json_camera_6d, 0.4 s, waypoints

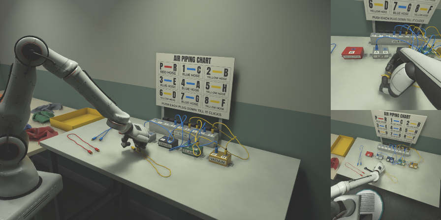R -177 187 1300, -29 71 65, 83 -16 54, 10, tips 24 44 155, 25 89 157, 9 62 106, -14 57 94, -31 55 85. Base. Camera 596, 1 -95 -30
{"arm": {"position": [-0.177, 0.187, 1.300], "rotation": [-0.486, -0.690, 0.536, 0.826, -0.161, 0.540], "gripper": 0.010, "thumb": [0.024, 0.044, 0.155], "index": [0.025, 0.089, 0.157], "middle": [0.009, 0.062, 0.106], "ring": [-0.014, 0.057, 0.094], "little": [-0.031, 0.055, 0.085]}, "base": [0.000, 0.000, 0.000]}

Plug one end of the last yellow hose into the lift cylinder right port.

{"arm": {"position": [-0.186, 0.200, 1.319], "rotation": [-0.501, -0.689, 0.524, 0.816, -0.173, 0.552], "gripper": 0.009, "thumb": [0.024, 0.044, 0.155], "index": [0.025, 0.088, 0.156], "middle": [0.009, 0.062, 0.106], "ring": [-0.014, 0.057, 0.094], "little": [-0.030, 0.055, 0.085]}, "base": [0.000, 0.000, 0.000]}
